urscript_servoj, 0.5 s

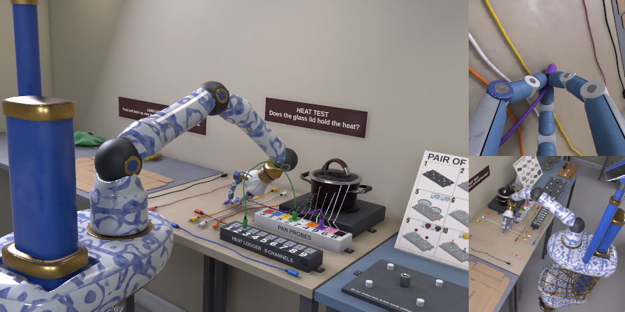R joints 10 62 -19 76 62 80 -82, 594 -22 32, 4 74 -68, 88 29 37, 3, tips 0 -9 147, 10 6 148, -7 4 147. Torso joints 561. Base. Camera -822 -814 590, 84 48 -24, 50 -87 4
servoj([0.1772, 1.0766, -0.3330, 1.3200, 1.0891, 1.3932, -1.4256])
rq_move(250)
set_thumb([0.000, -0.009, 0.147])
set_index([0.010, 0.006, 0.148])
set_middle([-0.007, 0.004, 0.147])
set_torso([0.561])
set_base([0.000, 0.000, 0.0000])

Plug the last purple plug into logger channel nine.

servoj([0.1479, 0.9054, -0.3938, 1.3686, 1.0125, 1.4443, -1.5145])
rq_move(255)
set_thumb([0.000, -0.004, 0.145])
set_index([0.000, -0.001, 0.141])
set_middle([-0.005, 0.005, 0.146])
